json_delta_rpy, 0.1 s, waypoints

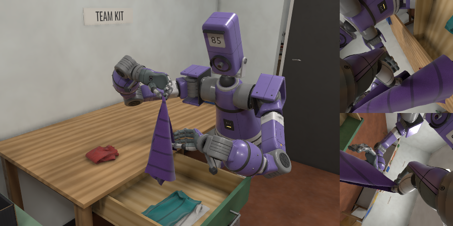R 545 -42 1186, 60 75 -28, -78 63 0, 0, tips 17 40 125, 21 50 125, 7 45 124, -12 47 122. L 503 -17 996, 25 -94 -25, 97 26 0, 25, tips 15 -27 124, 21 -67 125, 4 -67 125, -12 -68 121. Base. Camera 1351 531 1491, -78 -53 -35, -57 82 3

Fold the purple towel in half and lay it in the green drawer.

{"right": {"position": {"x": 0.1, "y": 0.3, "z": 0.0}, "rotation": {"roll": -0.2, "pitch": 0.0, "yaw": -0.2}, "thumb": {"thumb_x": 2.3, "thumb_y": 34.7, "thumb_z": -18.6}, "index": {"index_x": -1.9, "index_y": -20.8, "index_z": -10.6}, "middle": {"middle_x": -2.0, "middle_y": -8.1, "middle_z": -4.4}, "ring": {"ring_x": 0.0, "ring_y": -0.1, "ring_z": 0.0}}, "left": {"position": {"x": 4.6, "y": -19.6, "z": -4.6}, "rotation": {"roll": 0.0, "pitch": -0.1, "yaw": 0.0}, "grip": 0.27, "thumb": {"thumb_x": 0.1, "thumb_y": 0.3, "thumb_z": 0.1}, "index": {"index_x": 0.0, "index_y": -0.2, "index_z": 0.0}, "middle": {"middle_x": 0.0, "middle_y": 0.5, "middle_z": 0.2}, "ring": {"ring_x": 0.0, "ring_y": 0.1, "ring_z": 0.0}}, "base": {"forward": 0.0, "left": 0.1, "turn_left": 0.0}}
